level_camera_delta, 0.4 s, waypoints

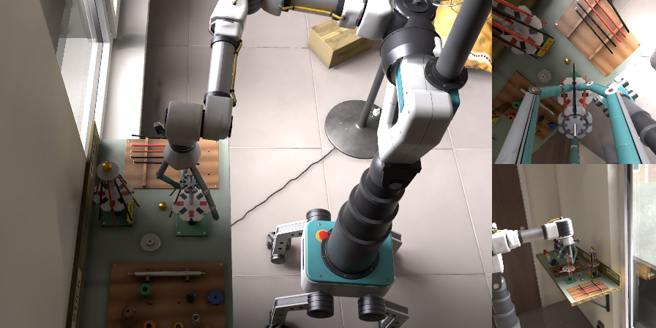R -82 1330 771, -5 100 5, 96 3 26, 80, tips 0 -6 199, 7 4 200, -108 63 186. Base. Camera 1493, 5 84 53, 100 -6 0

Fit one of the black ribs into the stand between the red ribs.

R500501501500500500504t500498499i503502499m500500500 B500500500
